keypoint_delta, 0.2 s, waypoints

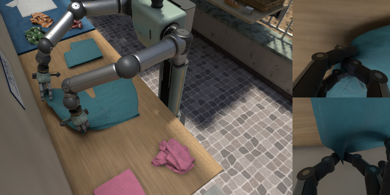R -649 944 842, -31 93 -21, 55 0 -83, 1, tips 0 -11 145, 23 81 144, 0 8 146, -23 78 145. L -356 980 596, 0 100 0, -55 1 84, 0, tips 0 10 142, 23 15 139, 0 -7 148, -23 12 140. Base. Camera 1898, -1 77 64, 100 1 0

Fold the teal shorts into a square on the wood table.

R514470509504500497499500504t500532480i500500500m500456465r500500500 L509483505501500501501500501t500479486i500500499m500522489r500503498 B500500500
